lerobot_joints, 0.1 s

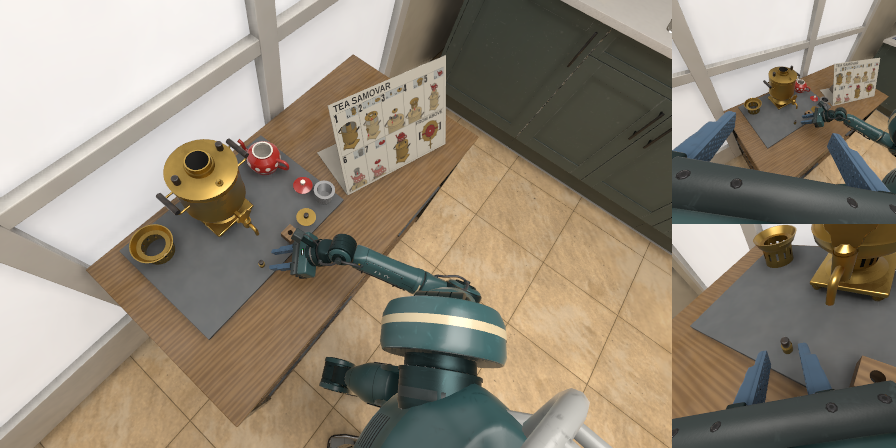R joints -31 19 26 119 -130 44 -26, 378 -390 74, 81 9 -58, 11 -99 0, 34. L joints 89 41 -38 117 -76 75 5, 377 44 572, 29 -83 -48, -96 -26 -12, 110. Torso joints 406. Base. Camera 240 -121 971, -1 -41 -91, -98 -16 8
{"right_j1.pos": -30.7, "right_j2.pos": 19.0, "right_j3.pos": 25.8, "right_j4.pos": 119.0, "right_j5.pos": -130.2, "right_j6.pos": 44.1, "right_j7.pos": -26.2, "right_grip.pos": 31, "left_j1.pos": 89.1, "left_j2.pos": 40.8, "left_j3.pos": -37.8, "left_j4.pos": 116.9, "left_j5.pos": -76.4, "left_j6.pos": 74.9, "left_j7.pos": 4.5, "left_grip.pos": 100, "t1.pos": 405.5, "forward.pos": 0.0, "left.pos": 0.0, "turn_left.pos": 0.0}

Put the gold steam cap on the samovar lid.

{"right_j1.pos": -27.3, "right_j2.pos": 19.6, "right_j3.pos": 23.6, "right_j4.pos": 115.3, "right_j5.pos": -131.2, "right_j6.pos": 43.8, "right_j7.pos": -26.7, "right_grip.pos": 31, "left_j1.pos": 89.1, "left_j2.pos": 40.8, "left_j3.pos": -37.8, "left_j4.pos": 116.8, "left_j5.pos": -76.4, "left_j6.pos": 74.9, "left_j7.pos": 4.5, "left_grip.pos": 100, "t1.pos": 405.5, "forward.pos": 0.0, "left.pos": 0.0, "turn_left.pos": 0.0}
